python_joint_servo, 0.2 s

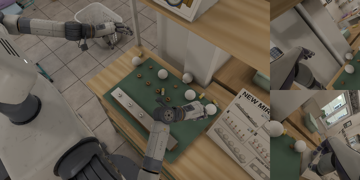R joints 4 12 -27 108 -39 -70 41, 544 -212 113, 30 -37 -88, 91 -17 39, 13, tips 16 27 125, 15 67 125, 7 43 74, -9 40 66, -22 39 60. L joints 60 86 -78 130 18 -20 64, 505 258 304, 45 -23 -86, -77 38 -51, 96, tips 15 12 123, 21 -106 124, 4 -106 125, -13 -107 122, -28 -104 102. Torso joints 872. Base. Camera 135 -373 1022, 27 45 -85, 74 -67 -12
right.servo_j([0.074, 0.217, -0.468, 1.880, -0.676, -1.229, 0.707])
right.gripper.move(0.013)
right.move_thumb(0.016, 0.027, 0.125)
right.move_index(0.015, 0.067, 0.125)
right.move_middle(0.007, 0.043, 0.074)
right.move_ring(-0.009, 0.040, 0.066)
right.move_little(-0.022, 0.039, 0.060)
left.servo_j([1.048, 1.499, -1.369, 2.265, 0.320, -0.354, 1.115])
left.gripper.move(0.096)
left.move_thumb(0.015, 0.012, 0.123)
left.move_index(0.021, -0.106, 0.124)
left.move_middle(0.004, -0.106, 0.125)
left.move_ring(-0.013, -0.107, 0.122)
left.move_little(-0.028, -0.104, 0.102)
torso.move(0.872)
base.move(0.000, 0.000, 0.000)

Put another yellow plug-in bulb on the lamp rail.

right.servo_j([0.216, 0.171, -0.497, 1.740, -0.668, -1.375, 0.982])
right.move_thumb(0.015, 0.027, 0.125)
right.move_middle(0.007, 0.044, 0.073)
right.move_little(-0.021, 0.040, 0.059)
left.servo_j([1.046, 1.501, -1.368, 2.265, 0.316, -0.352, 1.119])
